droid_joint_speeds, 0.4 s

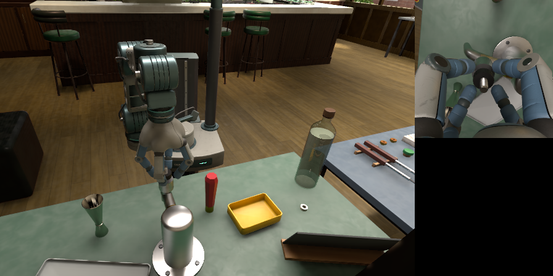R joints 70 -85 13 75 3 91 24, 488 -61 1126, 2 1 -100, 98 -22 2, 41, tips 0 -30 158, 30 0 157, 0 30 157, -30 0 157. Torso joints 582. Base. Camera 987 -54 1556, -82 16 -55, 17 98 4

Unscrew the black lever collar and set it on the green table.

[-0.24, 0.04, -0.12, 0.15, 1.06, -0.05, 1.14, 0.74, 0.000, 0.000, 0.000, 0.000, 0.000, 0.000, 0.000, 0.000, 0.000, 0.000, 0.000, 0.000, 0.000, 0.000, 0.000, 0.000]
